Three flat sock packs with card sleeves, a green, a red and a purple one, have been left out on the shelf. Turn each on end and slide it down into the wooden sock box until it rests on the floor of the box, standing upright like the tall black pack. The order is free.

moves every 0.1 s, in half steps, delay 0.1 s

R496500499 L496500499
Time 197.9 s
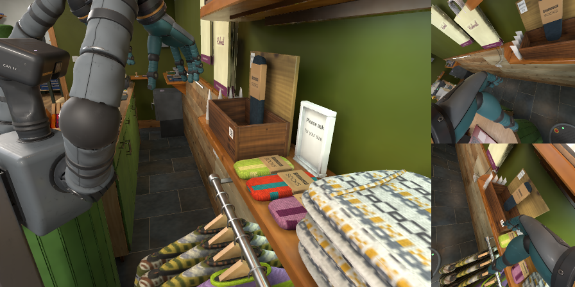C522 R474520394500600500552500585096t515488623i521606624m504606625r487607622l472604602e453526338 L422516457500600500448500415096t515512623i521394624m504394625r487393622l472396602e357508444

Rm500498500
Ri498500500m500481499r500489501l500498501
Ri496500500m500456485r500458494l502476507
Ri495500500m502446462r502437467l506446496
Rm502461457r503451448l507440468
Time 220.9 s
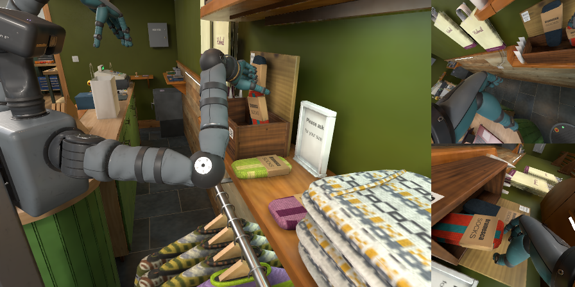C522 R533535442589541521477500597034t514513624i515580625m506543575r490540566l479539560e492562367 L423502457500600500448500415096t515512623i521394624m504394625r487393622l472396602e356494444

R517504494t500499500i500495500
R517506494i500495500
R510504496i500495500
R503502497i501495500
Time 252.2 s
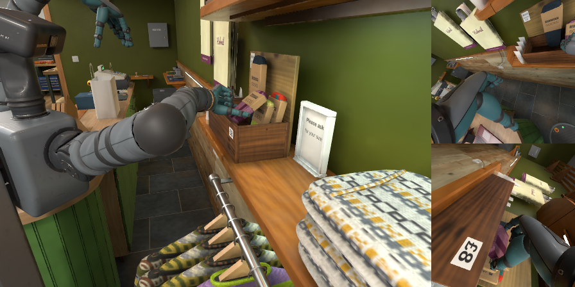C522 R517552444592531525475495597056t513496624i515590625m506544569r490541562l479540556e476531342 L423502457500600500448500415096t515512623i521394624m504394625r487393622l472396602e356494444

R486518494501502496500
R480512495501502493500
R476508493501502490500
R473504493503502489500
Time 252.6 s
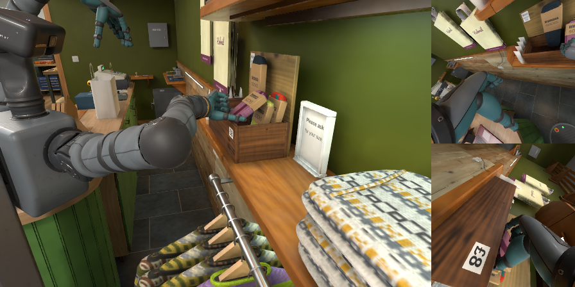C522 R515555443593526525475495597056t513497624i514591625m506544569r490541562l479540556e478536341 L423502457500600500448500415096t515512623i521394624m504394625r487393622l472396602e356494444

R473502493503502489500
R474502492501500490500
R482502493
R490500496501502499500
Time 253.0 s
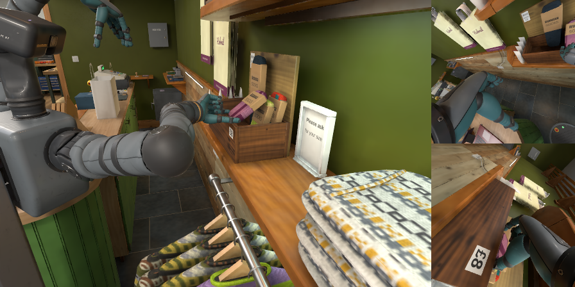C522 R510555442595518526474496596055t514497625i515591625m506544569r490541562l479540556e479539340 L423502457500600500448500415096t515512623i521394624m504394625r487393622l472396602e356494444

hold
hold
R494502497t503503500i500497500
Rt501501500i500499500
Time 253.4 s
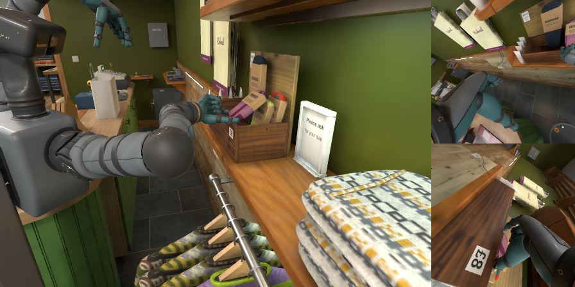C522 R510555442595518526474495597055t513497625i515591625m506544569r490541562l479540556e479540340 L423502457500600500448500415096t515512623i521394624m504394625r487393622l472396602e356494444

R494504497t500499500i500501500
R494504497t500498500i500501500
Rt501498500i500502500
R499504499t502498500i500502500
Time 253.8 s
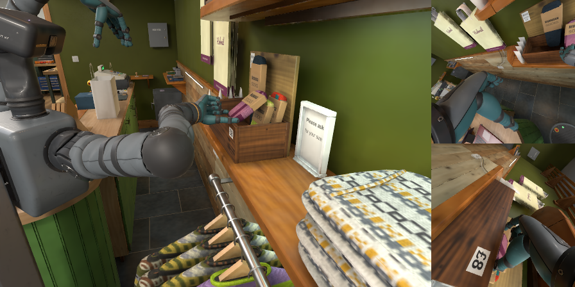C522 R509556442595518526474495596058t511495624i515593625m506544569r490541562l479540556e479540340 L422501457500600500448500415096t515512623i521394624m504394625r487393622l472396602e356494444

Rt503495499i500507500m500500501r500500501
Rt505493499i501514498m500500503r500500502l500500502
Rt507492498i502514496m500500504
Rt508493498i502509496r500500502
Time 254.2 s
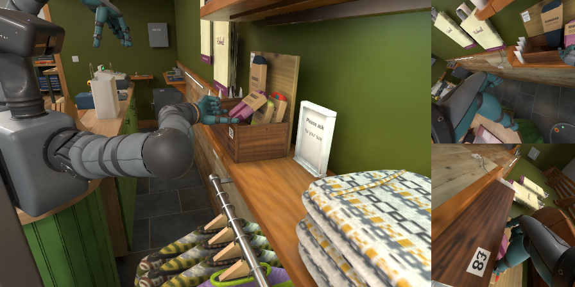C522 R509556442595518526474495597069t510491623i515605624m506544571r490541563l479540557e479541341 L422502457500600500448500415096t515512623i521394624m504394625r487393622l472396602e356494444

Rt509494498m500500502r500500502l500500502
Rt509494499
R487500493t509495499i500503498m500500501r500499501
R472494489t510497499
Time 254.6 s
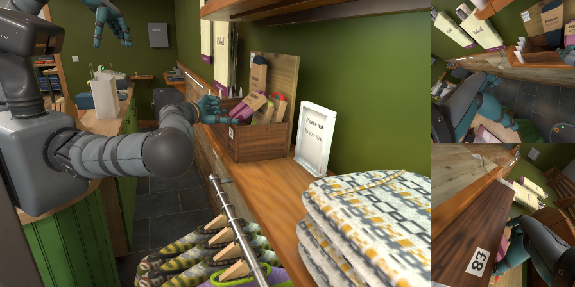C522 R509556442595517526474496597073t512487622i516607623m506544574r490541565l478540559e479540341 L422502457500600500448500415096t515512623i521394624m504394625r487393622l472396602e357494444

R476494490t511499499i500501499
R489498494t510501500i499500500
hold
Rt507501501i500501500
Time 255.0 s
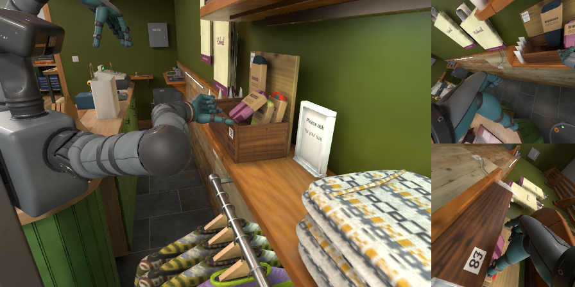C522 R505555441595517526474496597074t517485621i515605624m506544574r490540566l478540559e478539340 L422501457500600500448500415096t515512623i521394624m504394625r487393622l472396602e357494444

Rt505502501
R504490499499502507500t505503501
R510464499492502520500t505504501
R514444500488502530500t502504501
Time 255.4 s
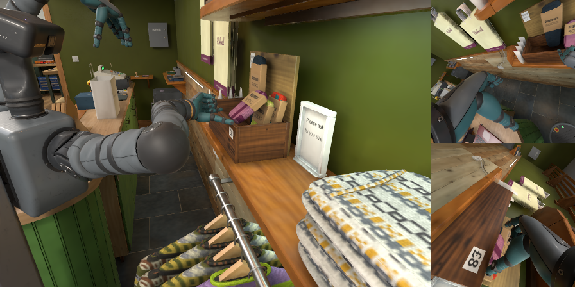C522 R506553440594522525476497597074t520486622i515606624m506544574r490540566l478540559e478538340 L423502457500600500448500415096t515512623i521394624m504394625r487393622l472396602e357494444

R514438503488502530500t497502501
R518442507490502530500t495500501
R533450510492500531500t495499500
R545460511493498533500
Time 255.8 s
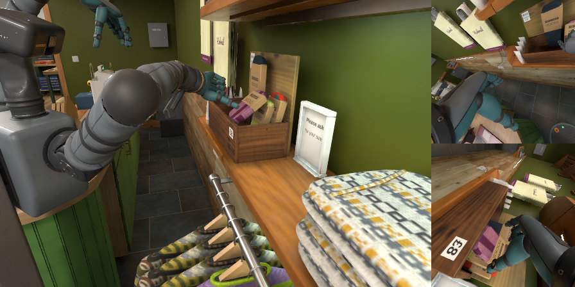C522 R511542442587545520478501597071t518489623i515606624m506544574r490540566l478540559e467519342 L422501457500600500448500415096t515512623i521394624m504394625r487393622l472396602e356494444

R555468512495498534500
R557476511493498533500
R550480509493498527500
R531484508496498518500
